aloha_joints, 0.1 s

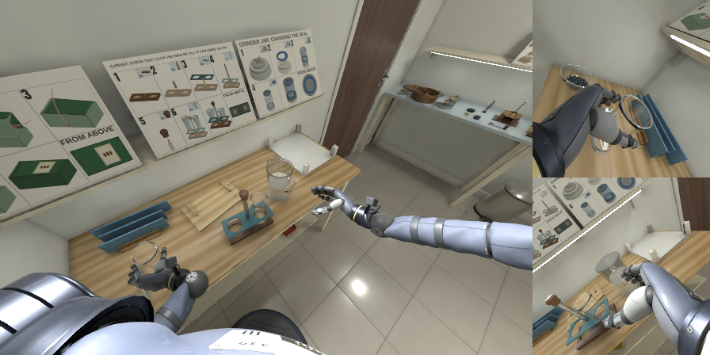R joints 77 45 -126 91 -101 -27 -106, 544 -87 225, -4 93 -37, 100 4 0, 89, tips 15 -5 124, 21 99 125, 4 98 125, -12 99 122, -27 95 107. L joints -32 15 -9 109 116 96 6, 247 451 133, 62 71 -34, 76 -65 0, 85, tips 15 2 126, 21 -96 127, 4 -100 125, -12 -100 121, -28 -100 105. Torso joints 918. Base. Head 11 48. Camera 128 16 778, 66 13 -74, 20 -98 0
[-0.564, 0.255, -0.153, 1.899, 2.021, 1.675, 0.104, 0.88, 0.015, 0.002, 0.126, 0.021, -0.096, 0.127, 0.004, -0.100, 0.125, -0.012, -0.100, 0.121, -0.028, -0.100, 0.105, 1.345, 0.786, -2.199, 1.594, -1.756, -0.476, -1.852, 0.92, 0.015, -0.005, 0.124, 0.021, 0.099, 0.125, 0.004, 0.098, 0.125, -0.012, 0.099, 0.122, -0.027, 0.095, 0.107, 0.918, 0.000, 0.000, 0.000, 0.200, 0.834]

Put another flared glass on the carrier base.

[-0.545, 0.261, -0.139, 1.876, 2.039, 1.658, 0.101, 0.82, 0.015, 0.006, 0.125, 0.021, -0.101, 0.125, 0.004, -0.099, 0.125, -0.012, -0.100, 0.121, -0.028, -0.100, 0.105, 1.345, 0.787, -2.199, 1.595, -1.757, -0.477, -1.850, 0.92, 0.015, -0.005, 0.124, 0.021, 0.098, 0.125, 0.004, 0.099, 0.125, -0.012, 0.098, 0.122, -0.028, 0.099, 0.105, 0.918, 0.000, 0.000, 0.000, 0.200, 0.834]
